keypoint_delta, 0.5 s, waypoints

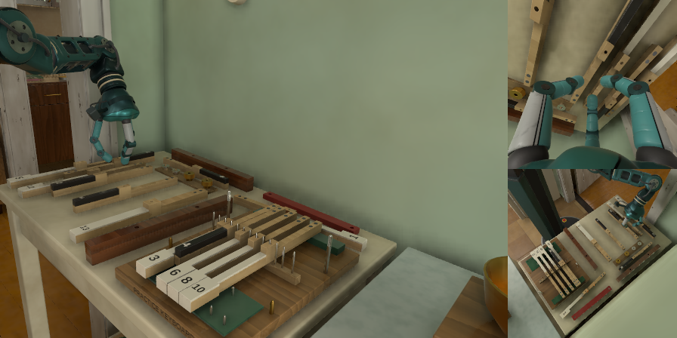R -309 299 890, -1 100 0, -74 -1 67, 31, tips 0 -24 153, 20 12 152, -20 12 152. Base. Camera 358, 2 33 94, 100 -6 0

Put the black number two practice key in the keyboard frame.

R504538497502499499502501499i500500500m500500500 B500500500
